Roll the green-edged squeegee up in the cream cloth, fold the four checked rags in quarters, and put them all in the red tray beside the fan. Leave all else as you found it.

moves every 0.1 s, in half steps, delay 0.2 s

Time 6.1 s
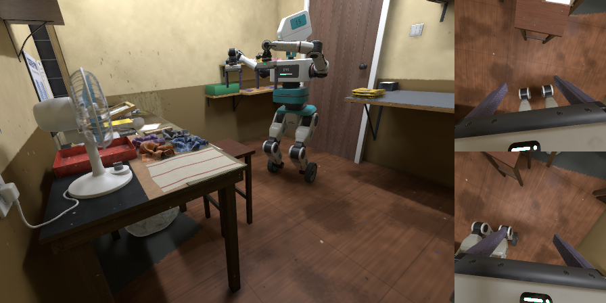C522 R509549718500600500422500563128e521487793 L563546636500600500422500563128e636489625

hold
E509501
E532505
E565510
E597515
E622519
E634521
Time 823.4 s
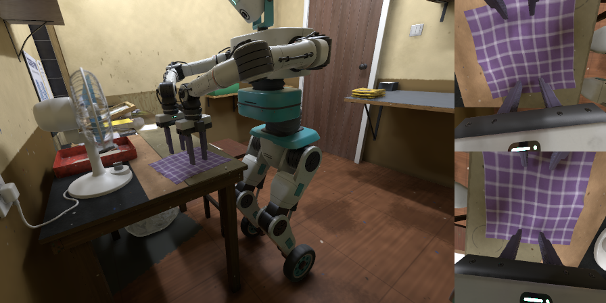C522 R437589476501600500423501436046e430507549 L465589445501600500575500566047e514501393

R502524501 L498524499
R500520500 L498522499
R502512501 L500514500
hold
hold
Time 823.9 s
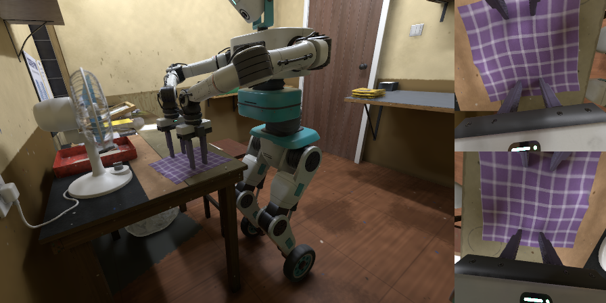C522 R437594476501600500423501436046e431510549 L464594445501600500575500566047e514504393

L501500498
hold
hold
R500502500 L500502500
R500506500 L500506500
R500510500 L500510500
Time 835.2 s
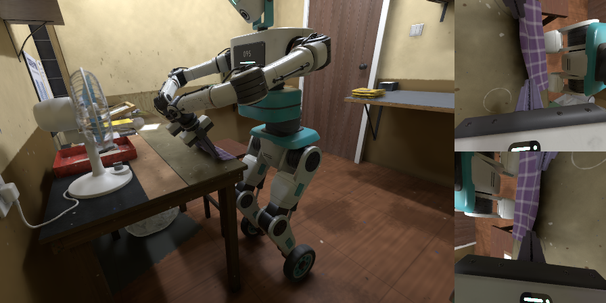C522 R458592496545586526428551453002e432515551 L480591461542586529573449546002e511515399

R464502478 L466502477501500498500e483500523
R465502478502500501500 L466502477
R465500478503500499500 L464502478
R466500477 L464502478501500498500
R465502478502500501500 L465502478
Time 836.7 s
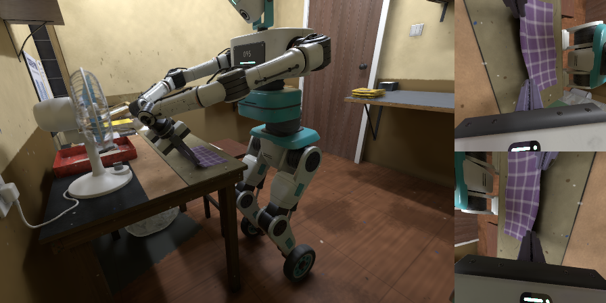C522 R440592484546584529430555455002e433515532 L462592449547584529571445545002e502516415

hold
hold
hold
hold
hold
hold
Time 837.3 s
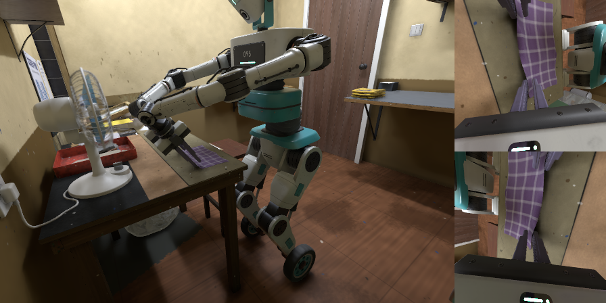C522 R440592484547583529430555455014e433516532 L462592449547584529571445545014e502516415

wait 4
R498500499 L496500499
R493498497 L493498495
R489498494499500502500 L489498494
R486496491499500504500 L486496492499500502500
R483494489495500507500 L484494492495500507500
R483490489494500511500 L483490489494500511500
R485486490491500514500 L483486487492500514500
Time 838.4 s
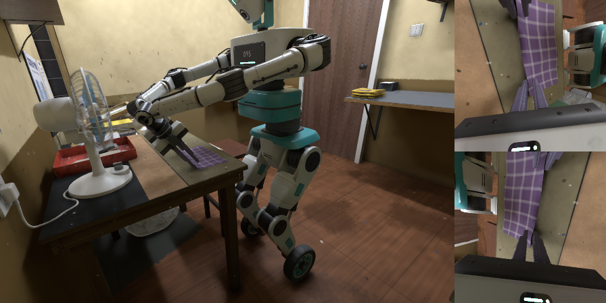C522 R438592483546584529429554455014e434515531 L460592448546584529571446545014e501516418

R485482490490500515500 L486482491490500515500
R488478491489500517500 L488478493487500518500
R489474494487500518500e488470538 L489476494488500521500e519462456
R493478495489500517500 L493478495492500516500e512466468
R496486499493500512500 L497484497494500511500
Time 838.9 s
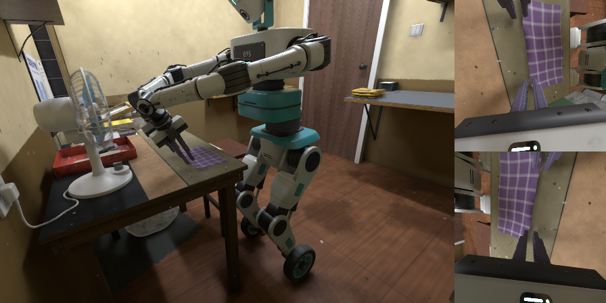C522 R434588480534592522423540451014e432511536 L456588445534592520577460549014e503510410

R498494499 L498492499
hold
hold
hold
R505500498499508502532 L507498494501498503530
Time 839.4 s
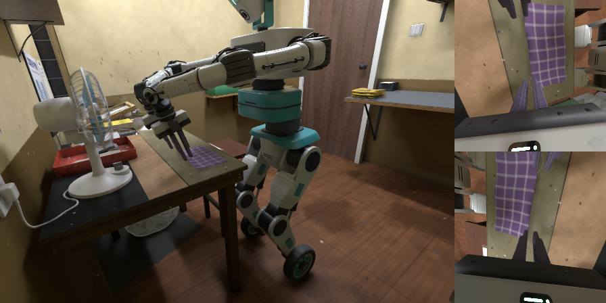C522 R433584479525595516420530449014e430507541 L455584444525595516581470551014e505504404

R510500497500516504500 L516496487502498507500
R514498497501524509500 L526494478505496510500
R517496496500530511500 L531492473506494513500
R519496494501534509500 L534490472506494513500
R519498494501534509500 L533490474506496513500
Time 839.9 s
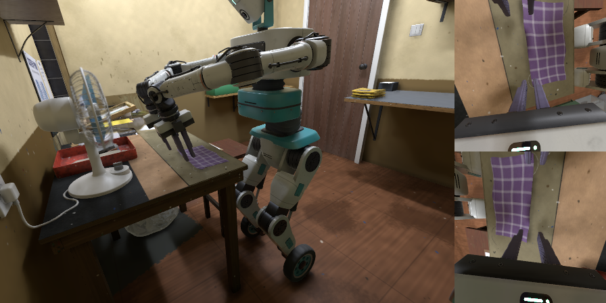C522 R434584479523596514413527458046e430506543 L458583442521596518581473552029e510504397

R519500494502534511500 L533490474506496513500
R519498496502534511500 L532490472504496512500
R519498496501532509500 L534490472507496511500e558490460
R519498496501532509500 L533490474507496511500
R519498496503534510500 L533490474506494513500
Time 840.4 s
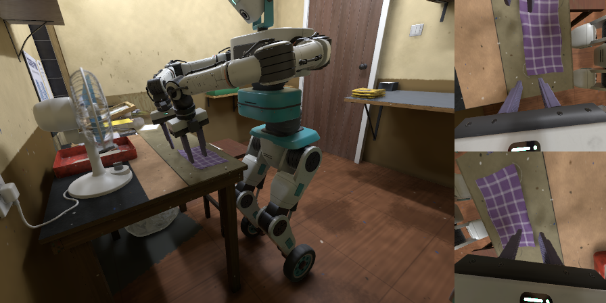C522 R440583477516598508402517488046e430506546 L467581434507597523581481555044e527502382

R519498496501534509500 L533490474506494513500
R521500495501532509500e499492497 L533492476505496510500
R523502496502534507500 L529494481505498508500
R523504496500534506500 L526496486504498506500
R526506495499534504500 L526498488504496506500
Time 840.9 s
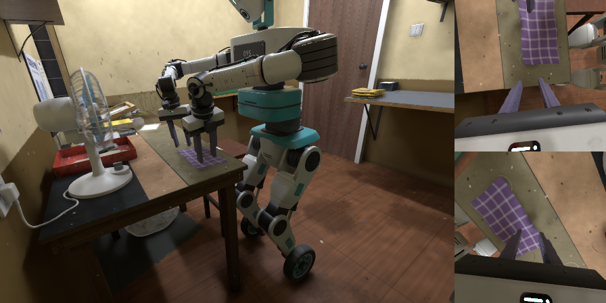C522 R445583476509599505402508519046e430504546 L476578427494596528581488558044e545501372

R526506495499534504500 L525498490504496506500
R526504493500534504500 L526498488504498506500
R526506495500534504500 L524498488504498506500
R526506495499534504500 L524500488504498506500
R526506495499536504500 L525498490504498506500
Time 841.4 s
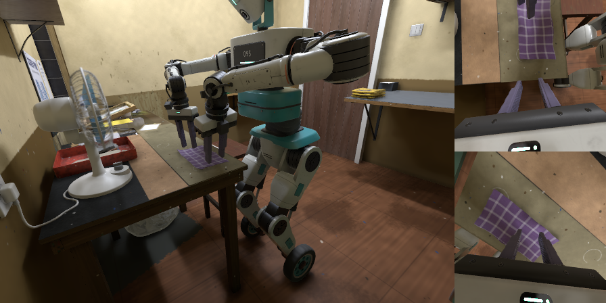C522 R452584475506600502413504550046e430505545 L483577423487594532580491560044e558502369

R527506495499536504500e500500487 L525498490505496504500
R526506495499534504500 L525498490505496504500e546496498
R523504496499532504500 L523498490504498506500e545494500
R520504497501526503500 L518498492504498506500
R514504497502518501500 L513500494
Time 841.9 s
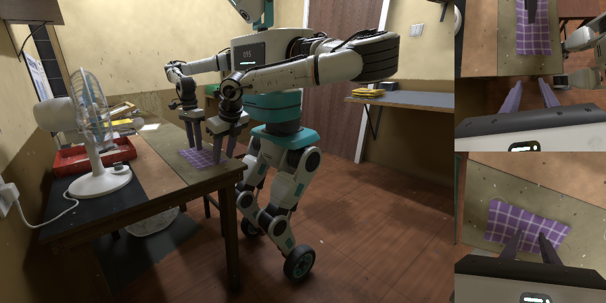C522 R459586473502600500435501576046e430506542 L490577420481592535578492562044e571502368

R505502498500510500500
L502500501
hold
hold
hold
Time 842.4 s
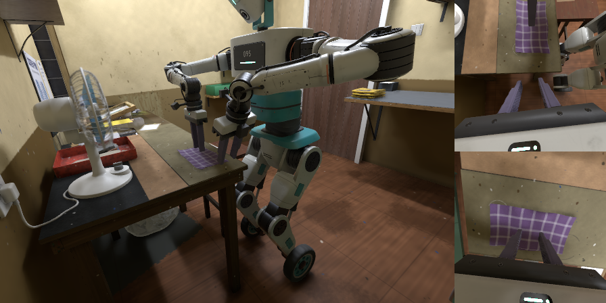C522 R462587473500600500447500585046e431507540 L493576419478590537578493562044e577502368

R502510501
R502520501
R502524501
R501524503
R501524503
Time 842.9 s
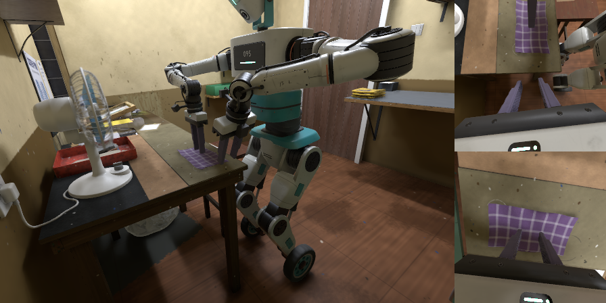C522 R462589473501600500446500584046e431509540 L493576419478590537578493562044e577502368

R499522502
R502514501
hold
hold
hold
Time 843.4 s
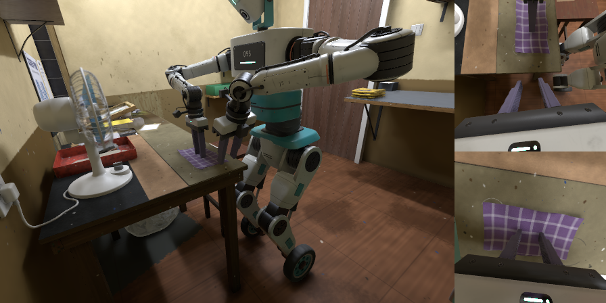C522 R462595473501600500446500584046e431512540 L493576419478590537578493562044e577502368

R498502499
R500504500
R500508500
R500508500
R500510500
hold
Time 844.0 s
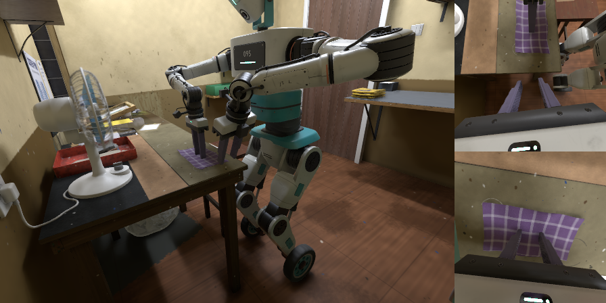C522 R462595473500600500446500584046e431512540 L493576419478590537578493562044e577502368

R500508500
hold
hold
R500508500500500500495
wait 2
R500506500
hold
R500506500500500500495
hold
R501506503500500500495
